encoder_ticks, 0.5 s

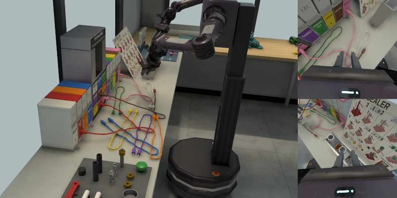R joints 49 100 -65 122 -35 15 68, 442 -301 1014, 43 51 -74, 76 -64 0, 24. L joints 29 75 -48 123 -48 -12 70, 434 195 935, 35 -43 -83, -78 -63 0, 24. Torso joints 783. Base. Camera 197 1941 1620, 11 -89 -44, -99 -14 5
2602,3181,1313,3441,1650,2215,2823,24,2379,2907,1503,3453,1504,1914,2846,24,783,0,0,2048

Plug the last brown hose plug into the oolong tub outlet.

2602,3181,1313,3441,1650,2215,2823,24,2379,2749,1432,3435,1457,1875,2667,24,783,0,0,2048
